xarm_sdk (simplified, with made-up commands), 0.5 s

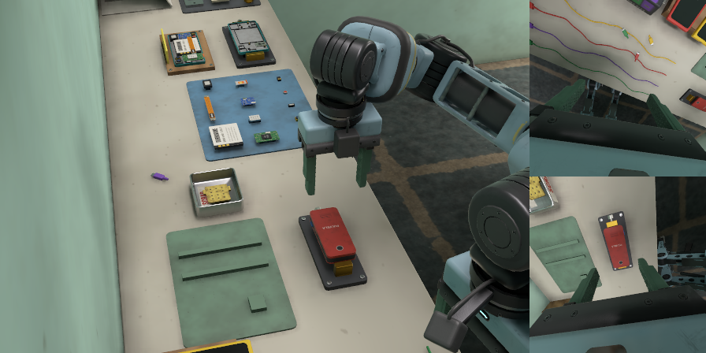R 349 -464 151, 0 0 -100, -98 21 0, 70. L 430 -46 242, 0 0 -100, 0 -100 0, 110. Camera 777 227 805, -32 -71 -62, -91 42 -2
right.set_servo_cartesian([348.8, -463.9, 150.9, -179.9, 0.2, -102.3])
right.set_gripper_position(542)
left.set_servo_cartesian([430.0, -45.7, 242.0, 180.0, 0.0, 0.1])
left.set_gripper_position(850)

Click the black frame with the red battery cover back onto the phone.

finish()
